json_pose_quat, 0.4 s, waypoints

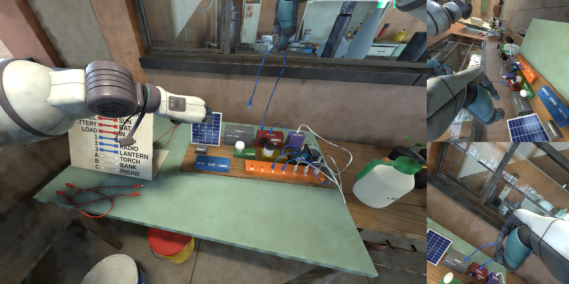R 739 -95 501, 28 -1 -96, 96 -1 28, 0, tips 24 49 134, 28 65 136, 9 56 79. L 645 118 307, 73 -6 -69, -4 99 -13, 11, tips 21 -36 153, 23 -81 155, 8 -54 93. Base. Camera 230 12 585, 75 10 -66, 14 -99 0
{"right": {"position": [0.739, -0.095, 0.501], "rotation": [0.105, 0.703, 0.697, 0.098], "gripper": 0.000, "thumb": [0.024, 0.049, 0.134], "index": [0.028, 0.065, 0.136], "middle": [0.009, 0.056, 0.079]}, "left": {"position": [0.645, 0.118, 0.307], "rotation": [0.394, -0.044, 0.917, -0.051], "gripper": 0.011, "thumb": [0.021, -0.036, 0.153], "index": [0.023, -0.081, 0.155], "middle": [0.008, -0.054, 0.093]}, "base": [0.000, 0.000, 0.000]}

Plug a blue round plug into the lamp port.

{"right": {"position": [0.787, -0.085, 0.496], "rotation": [0.108, 0.702, 0.696, 0.103], "thumb": [0.024, 0.054, 0.132], "index": [0.028, 0.060, 0.133], "middle": [0.009, 0.055, 0.079]}, "left": {"position": [0.658, 0.068, 0.298], "rotation": [0.395, -0.126, 0.910, -0.016], "index": [0.022, -0.081, 0.155], "middle": [0.008, -0.055, 0.093]}}
